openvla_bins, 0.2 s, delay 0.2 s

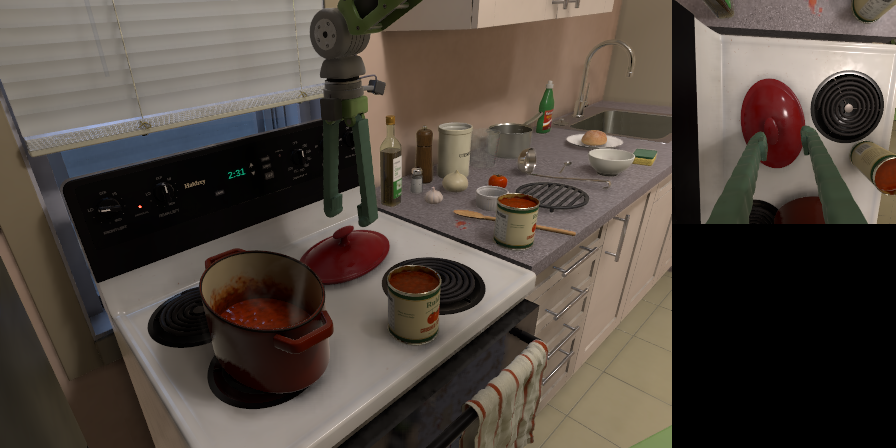R 27 -26 850, 6 90 43, 77 23 -59, 61. Camera 468, -6 -90 -44

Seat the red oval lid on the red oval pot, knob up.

127 130 131 128 128 128 111
